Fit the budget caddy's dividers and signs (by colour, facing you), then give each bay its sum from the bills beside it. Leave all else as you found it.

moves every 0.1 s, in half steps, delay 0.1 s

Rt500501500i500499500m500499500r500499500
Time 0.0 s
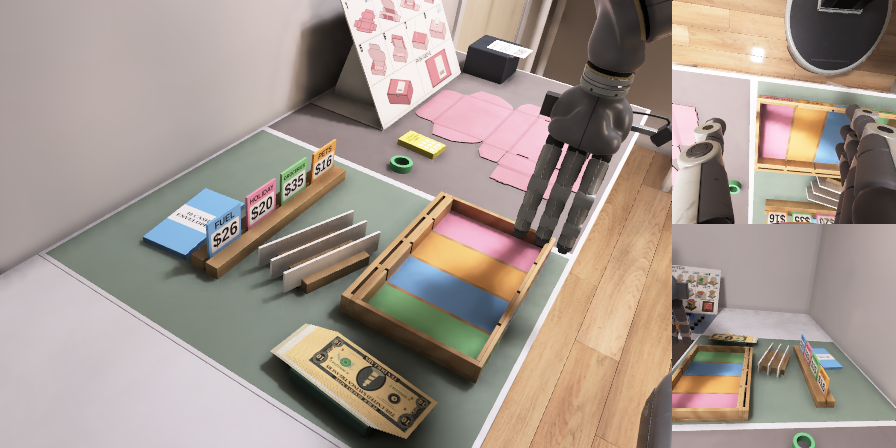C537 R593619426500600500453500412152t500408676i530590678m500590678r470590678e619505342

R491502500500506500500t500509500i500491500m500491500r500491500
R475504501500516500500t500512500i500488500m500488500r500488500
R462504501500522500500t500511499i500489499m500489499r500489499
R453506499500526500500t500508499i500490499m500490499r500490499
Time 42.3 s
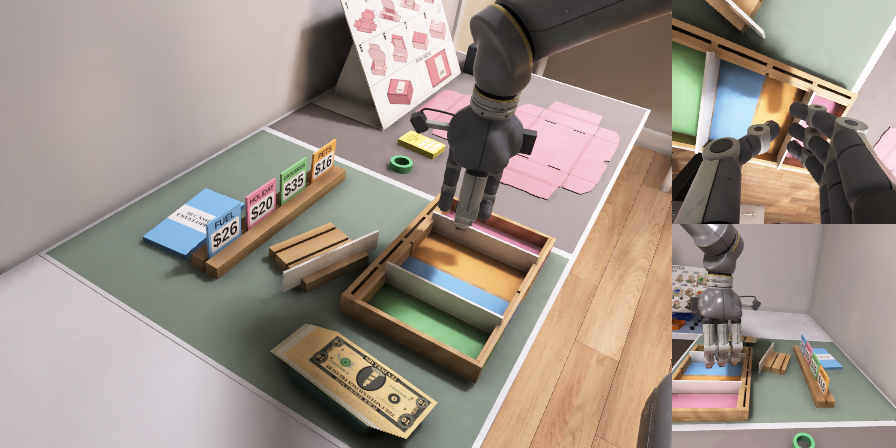C537 R558628427503600507519492598011t500482676i530516678m500516678r470516678e607508354

R446500487496466500500
R441502484497466501500
R439504483497466501500e487510522
R435504482497466501500
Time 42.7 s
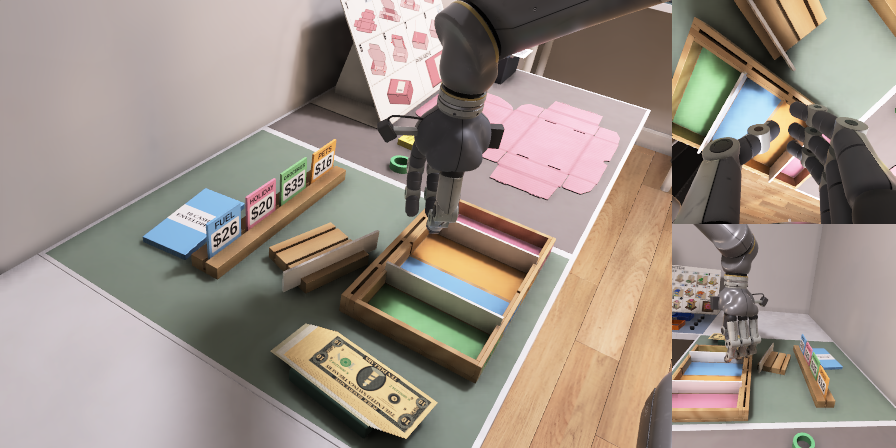C537 R545628424502600505492495600011t500482676i530516678m500516678r470516678e604510359

R435506484497466501500
R435506482496466500500
R441506484496466500500
R444506486497466501500
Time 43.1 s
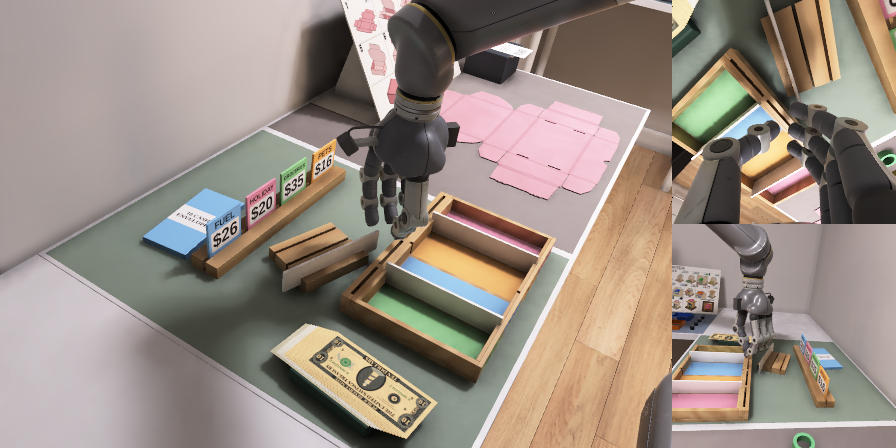C537 R531629420501600503466498594011t500482676i530516678m500516678r470516678e598513364

R449506486497466501500
R453508486497468501500
R452508488497470501500
R452512488497476501500
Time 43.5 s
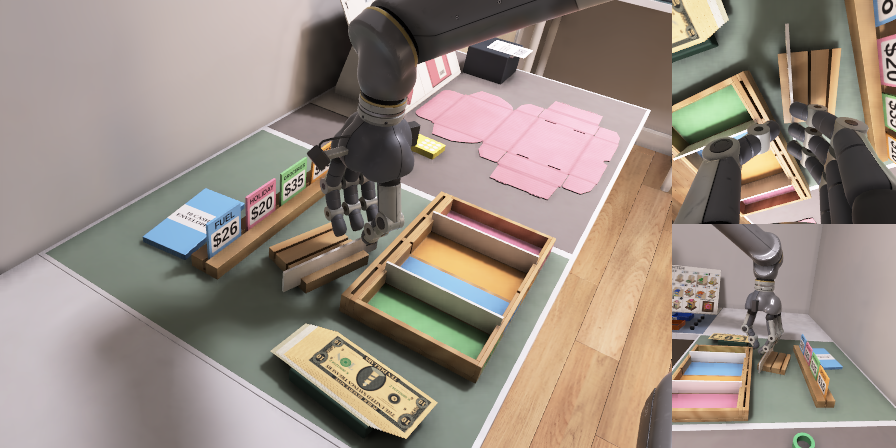C537 R520631417500600501444500583011t500482676i530516678m500516678r470516678e593517368

R452518488497484501500
R465516490499490502500
R485508495
hold
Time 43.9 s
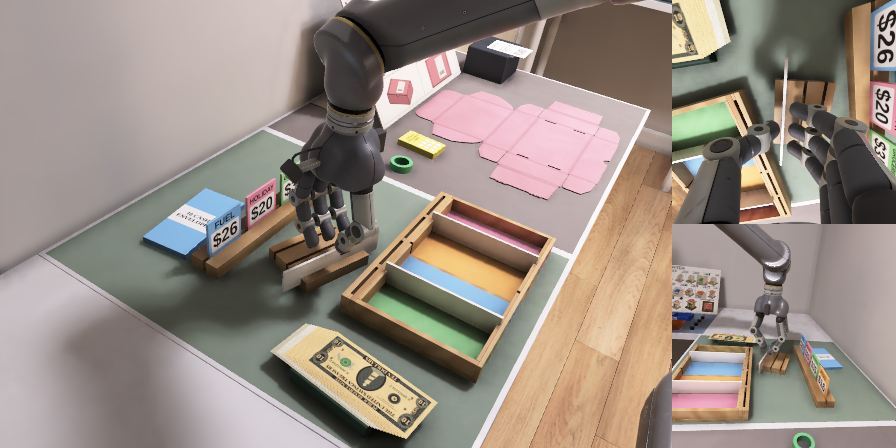C537 R512634415500600500437500577011t500482676i530516678m500516678r470516678e589520371

hold
hold
R499512502
R496526503
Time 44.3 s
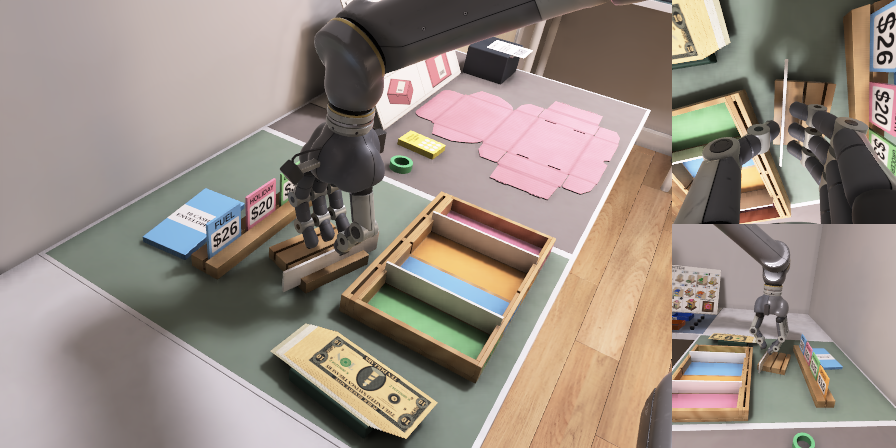C537 R512635415500600500437500577011t500482676i530516678m500516678r470516678e589520372

R497532501
R500526500
R500514500
hold
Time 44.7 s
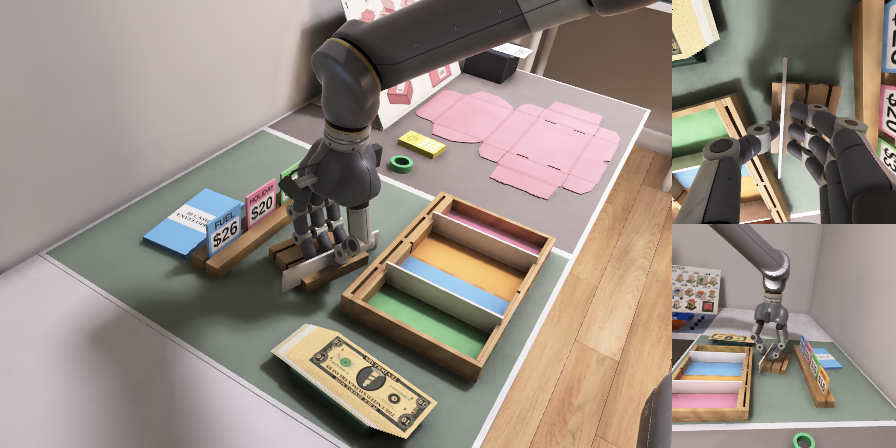C537 R512640415500600500437500578011t500482676i530516678m500516678r470516678e587522373

R500500500
hold
hold
Rt500504500i500496500m500496500r500495500
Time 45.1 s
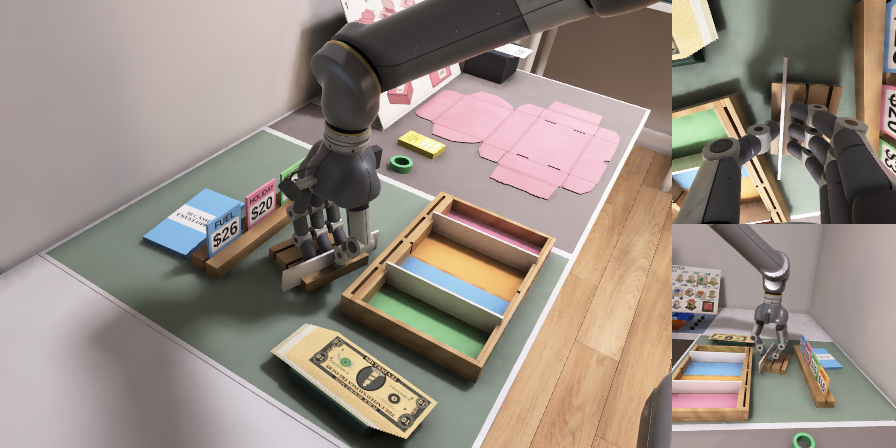C537 R512641415500600500437500578011t500482676i530516678m500516678r470516678e587522373

Rt500505500i500495500m500495500
Rt500505500m500495500r500494500
Rt500501500i500495500m500495500r500494500
R500496500t500499500i500495500m500495500r500495500
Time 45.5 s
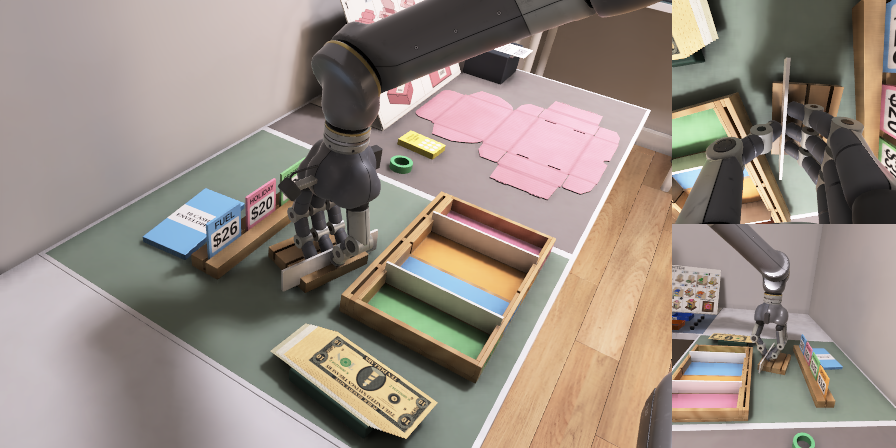C537 R512640415500600500437500578002t500486676i530511678m500511678r470511679e587522373

R500480500500502500500t500505498i500498499m500498499r500498499
R502462501500506500500t500516493i500495497m500494497r500494497
R512456499501518498500t500525488i500492495m500491495r500491495
R523458498503528499500t500525487i500489495m500489495r500488494
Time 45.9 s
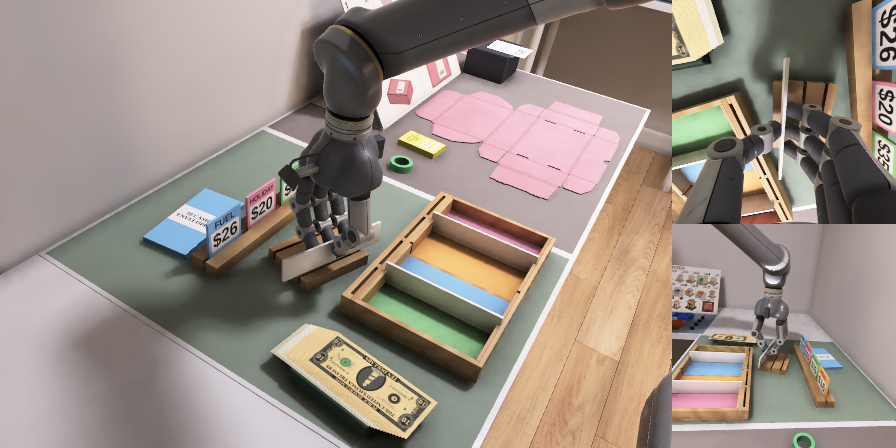C537 R513634415500600500442500582000t500487675i530510678m500509678r470509678e589519370

R534466499503532499500i500488495m500488495r500487494
R542476501503534499500
R543486499502534501500i500487495
R540492500502534501500
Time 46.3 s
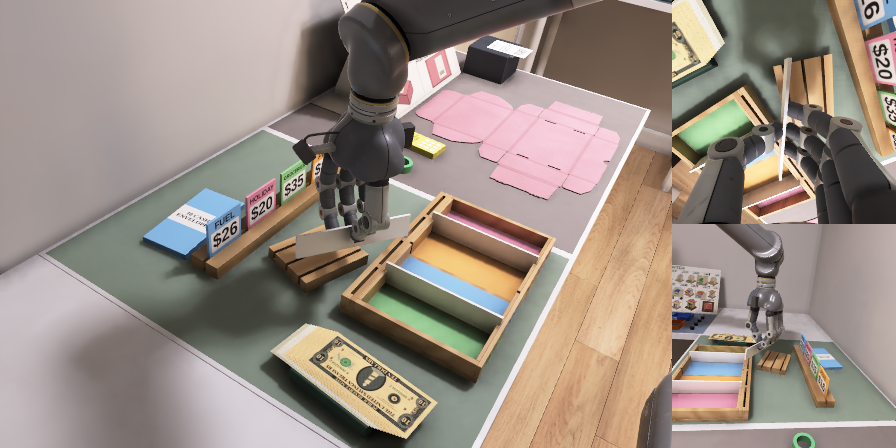C537 R522628415500600502465498594000t500488675i530510677m500509678r470509678e595514364

R542494501503534499500
R545498500503534499500
R550498498503534499500
R555500498501534498500
